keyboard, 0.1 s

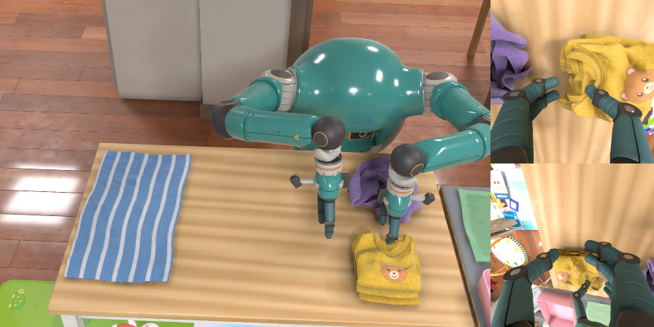R 209 1065 945, 7 97 -23, 4 22 97, 38, tips 0 -28 145, 12 27 147, -12 27 147. L 367 1132 990, 1 100 3, -10 3 -99, 39, tips 0 29 145, 12 -28 146, -12 -28 146. Base. Camera 1993, 1 68 73, 100 -2 0

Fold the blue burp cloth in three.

L> d2 r6 k1 x1
